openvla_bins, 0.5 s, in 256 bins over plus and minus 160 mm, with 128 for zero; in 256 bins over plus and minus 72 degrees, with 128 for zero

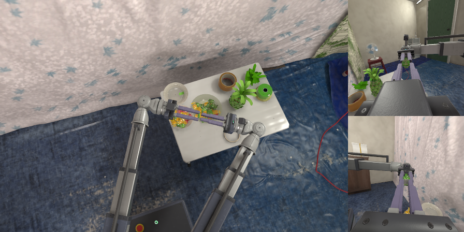R 129 5 1220, -97 -23 5, 24 -91 33, 11. L 99 -1 1228, 97 23 -8, -24 91 -33, 20. Camera 1457, 0 -34 -94

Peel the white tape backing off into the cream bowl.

137 130 127 128 129 128 28 127 128 128 128 128 128 46
